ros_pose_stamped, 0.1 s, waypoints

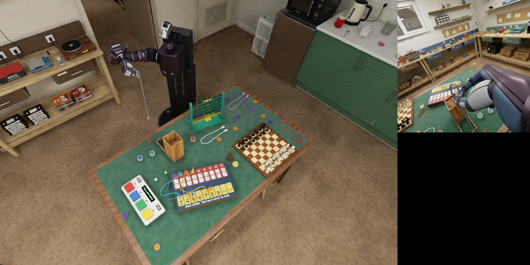R 527 -1 562, -10 81 -57, 99 12 0, 1, tips 13 31 105, 13 51 106, 6 37 55, -8 35 49, -18 34 45. Base. Camera 1436 723 1472, -55 -19 -81, -33 94 0
pose: {position: {x: 0.5269, y: -0.0011, z: 0.5622}, orientation: {x: -0.586, y: -0.665, z: -0.306, w: 0.346}}
gripper: {position: 0.0009}
thumb: {thumb_x: 0.0130, thumb_y: 0.0306, thumb_z: 0.1047}
index: {index_x: 0.0130, index_y: 0.0508, index_z: 0.1061}
middle: {middle_x: 0.0056, middle_y: 0.0373, middle_z: 0.0553}
ring: {ring_x: -0.0083, ring_y: 0.0351, ring_z: 0.0489}
little: {little_x: -0.0178, little_y: 0.0341, little_z: 0.0447}
base: {forward: 0.0000, left: 0.0000, turn_left: 0.000}

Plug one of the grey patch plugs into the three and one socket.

pose: {position: {x: 0.5276, y: -0.0006, z: 0.5616}, orientation: {x: -0.584, y: -0.668, z: -0.304, w: 0.347}}
gripper: {position: 0.0007}
thumb: {thumb_x: 0.0137, thumb_y: 0.0390, thumb_z: 0.1025}
index: {index_x: 0.0145, index_y: 0.0420, index_z: 0.1030}
middle: {middle_x: 0.0056, middle_y: 0.0373, middle_z: 0.0555}
ring: {ring_x: -0.0083, ring_y: 0.0351, ring_z: 0.0487}
little: {little_x: -0.0183, little_y: 0.0350, little_z: 0.0442}
base: {forward: 0.0001, left: -0.0007, turn_left: 0.001}
